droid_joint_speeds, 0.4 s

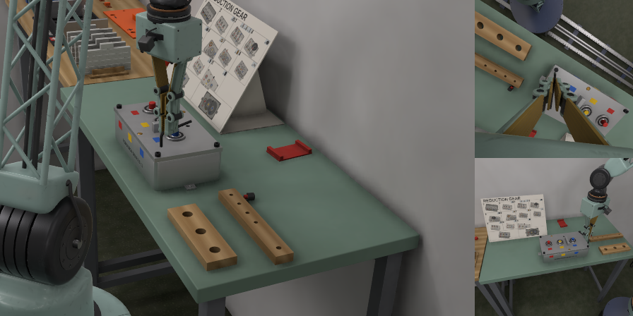R joints 43 13 126 -1 41 24, 418 -364 158, 0 -1 -100, 91 40 0, 5. Torso joints 26. Base. Camera -1006 161 869, 80 -39 -46, -41 -91 5

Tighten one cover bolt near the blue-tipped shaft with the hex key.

[-0.05, 0.14, -0.21, -0.40, 0.10, -0.68, 1.00, 0.000, 0.000, 0.000, 0.000]
